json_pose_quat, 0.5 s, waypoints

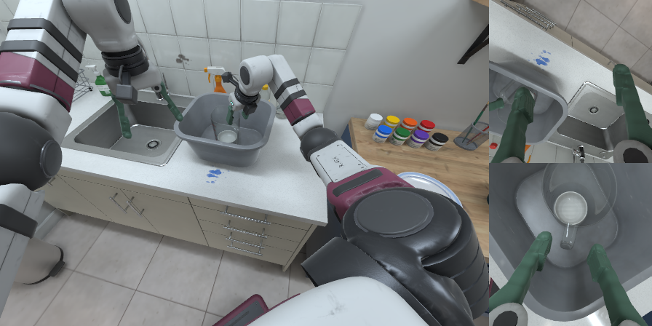R 606 -315 198, 44 1 -90, 0 -100 0, 48. L 527 -51 332, 0 0 -100, 0 100 0, 100. Camera 116 -41 607, 55 -34 -76, -52 -85 0
{"right": {"position": [0.606, -0.315, 0.198], "rotation": [0.002, -0.974, -0.002, -0.226], "gripper": 0.048}, "left": {"position": [0.527, -0.051, 0.332], "rotation": [0.002, 0.000, -1.000, -0.001], "gripper": 0.100}}

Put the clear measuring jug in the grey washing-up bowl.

{"right": {"position": [0.598, -0.315, 0.252], "rotation": [0.003, -0.975, -0.002, -0.223]}}
